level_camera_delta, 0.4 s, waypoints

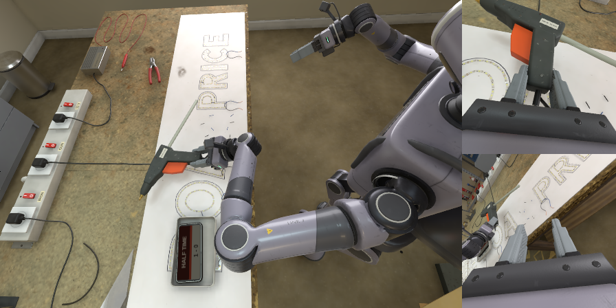R 192 552 657, -83 56 -3, 31 50 81, 43. L -156 688 343, -84 53 9, 8 -4 100, 38. Camera 779, -5 89 46, 100 5 0

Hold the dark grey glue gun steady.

R501500500 L514536482500478495462
